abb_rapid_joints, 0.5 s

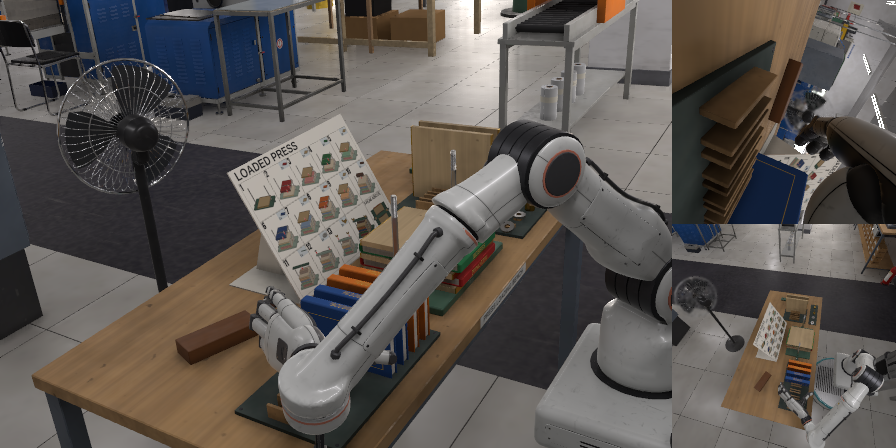R joints -62 39 89 -106 121 13, 484 296 87, 2 -95 -32, 100 2 1, 136, tips 22 -43 156, 30 175 157, 6 176 158, -18 176 153, -42 172 125. Torso joints 425. Base. Camera -136 1120 762, 53 -74 -41, -83 -56 -8
MoveAbsJ [-61.6,39.0,89.0,-106.2,120.7,13.0], vmax, fine, tool0;
g_MoveTo 136.3;
Set_thumb [21.7,-43.1,156.3];
Set_index [29.9,175.1,157.4];
Set_middle [5.7,175.9,158.1];
Set_ring [-17.8,176.4,153.0];
Set_little [-41.7,171.8,125.4];
Set_torso [424.7];
Set_base [0.0,0.0,0.0];

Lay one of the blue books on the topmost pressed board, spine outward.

MoveAbsJ [-61.7,38.8,91.6,-105.9,118.5,15.0], vmax, fine, tool0;
Set_thumb [21.6,-43.1,156.3];
Set_index [29.9,175.2,157.4];
Set_ring [-17.5,176.1,152.8];
Set_little [-41.9,171.7,126.0];
Set_base [0.2,0.0,0.0];
